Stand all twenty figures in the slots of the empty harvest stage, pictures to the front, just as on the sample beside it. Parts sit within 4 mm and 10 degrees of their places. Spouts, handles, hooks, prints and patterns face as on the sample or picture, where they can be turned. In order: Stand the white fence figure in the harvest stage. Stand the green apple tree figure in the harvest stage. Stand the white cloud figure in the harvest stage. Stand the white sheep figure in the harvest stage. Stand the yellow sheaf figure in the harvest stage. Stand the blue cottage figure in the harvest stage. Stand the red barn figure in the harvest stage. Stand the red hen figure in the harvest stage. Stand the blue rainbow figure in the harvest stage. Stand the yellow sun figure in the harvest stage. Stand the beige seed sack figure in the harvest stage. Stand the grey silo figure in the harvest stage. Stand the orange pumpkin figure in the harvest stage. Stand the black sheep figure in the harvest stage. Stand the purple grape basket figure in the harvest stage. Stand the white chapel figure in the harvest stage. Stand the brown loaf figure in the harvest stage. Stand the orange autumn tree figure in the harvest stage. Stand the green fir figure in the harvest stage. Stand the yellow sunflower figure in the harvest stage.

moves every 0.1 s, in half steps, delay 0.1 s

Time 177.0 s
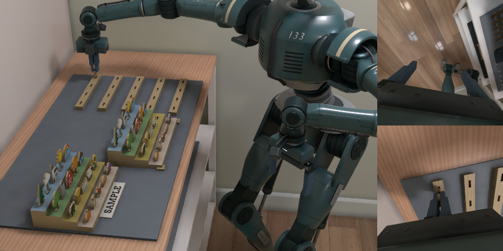C532 R402768781500600500600500492005e477705780 L555756580500600500436500577110e628704566

R551404431500426500500
R567422408499402498500
R576454395499388498500
R581482391498384496500e527488525
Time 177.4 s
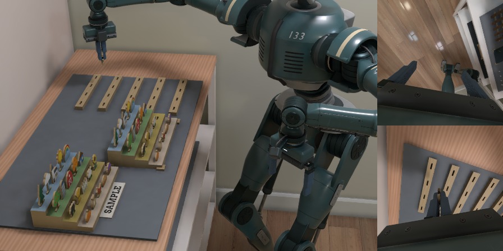C532 R417751761499600501578501563005e486697789 L555756580500600500436500577110e628704566

R582500392498384496500e516498515
R579502392498382496500e505502506
R578502390499382498500e496502497
R580502389499382498500
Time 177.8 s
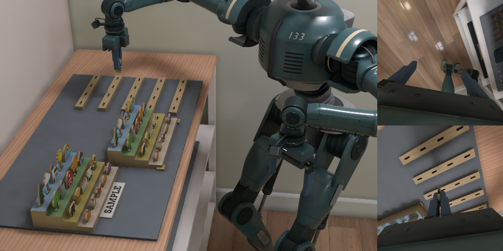C532 R432751741499600501515499599005e488696791 L555756580500600500436500577110e628704566

R581502391499384498500
R581502391498384496500
R579502392498384496500
R577504392499384498500
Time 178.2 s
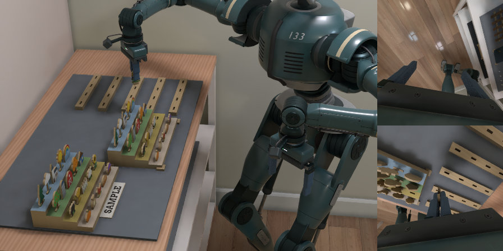C532 R449751718500600500435500576005e482700786 L555756580500600500436500577110e628704566

R571516402499394498500
R561534418499412498500e456526445
R542562444499440498500e472520465
R523580469498466501500
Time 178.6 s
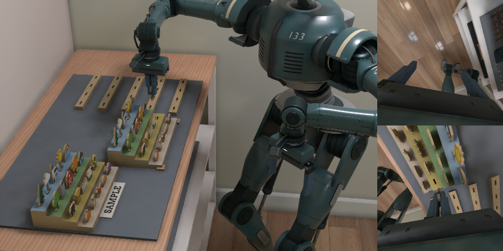C532 R462758701500600501402500521005e473705775 L555756580500600500436500577110e628704566

R510570489
R504548498
R498522501500500500500
R498508501
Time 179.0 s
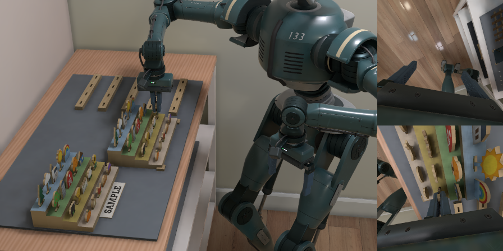C532 R463769700500600500401500516005e473708774 L555756580500600500436500577110e628704566

hold
hold
R500500500
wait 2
R500502500
R500506500
R500510500
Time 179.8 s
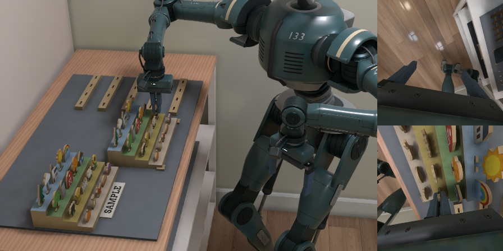C532 R463770700500600500401500516005e472708774 L555756580500600500436500577110e628704566

R500512500
R500512500
R500512500
R500508500
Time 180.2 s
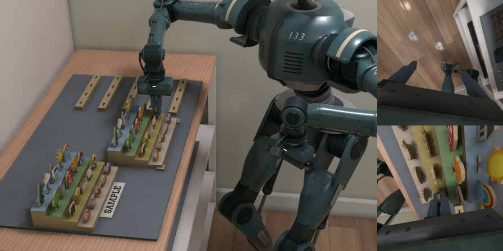C532 R463772700500600500401500516005e472709774 L555756580500600500436500577110e628704566

hold
hold
R500502500500500500511
hold
